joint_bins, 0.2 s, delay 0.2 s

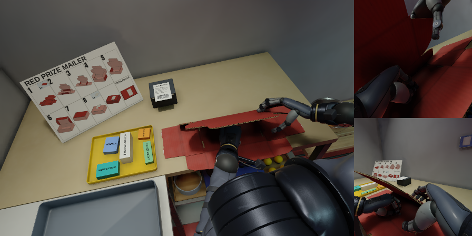R joints 10 51 -46 124 15 -19 70, 430 -63 114, 15 73 -67, 91 16 37, 71, tips 15 4 125, 21 90 126, 4 91 125, -13 91 121, -28 92 108. L joints -6 20 -32 110 2 -26 12, 466 38 13, 47 -27 -84, -72 43 -54, 0, tips 13 -48 120, 22 -53 126, 3 -53 125, -13 -46 121, -28 -49 109. Torso joints 729. Base. Camera 7 307 739, 66 -8 -75, -26 -96 -13

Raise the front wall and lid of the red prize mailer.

146 115 133 117 146 101 141 192 128 128 128 128 128 128 129 127 127 128 128 128 128 128 128 128 128 128 128 128 128 128 0 128 128 128 128 128 128 128 128 128 128 128 128 128 128 128 128 128 128 128
